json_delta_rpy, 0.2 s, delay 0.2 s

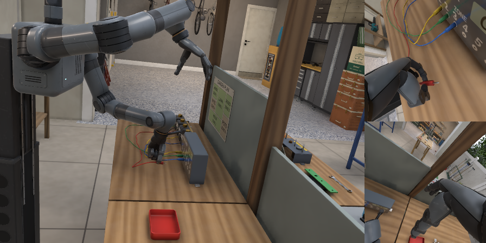R 585 22 511, 0 0 -100, 100 0 0, 96, tips 17 -13 122, 29 106 123, 6 107 125, -18 107 121. L 483 106 71, 6 -45 -89, 40 -80 44, 0, tips 16 -34 107, 25 -55 108, 6 -45 63, -14 -42 56. Base. Camera 592 -1207 705, -2 95 -30, 99 6 13

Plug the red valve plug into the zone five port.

{"left": {"position": {"x": 7.0, "y": 11.3, "z": -10.3}, "rotation": {"roll": -1.6, "pitch": 1.2, "yaw": 4.9}}}
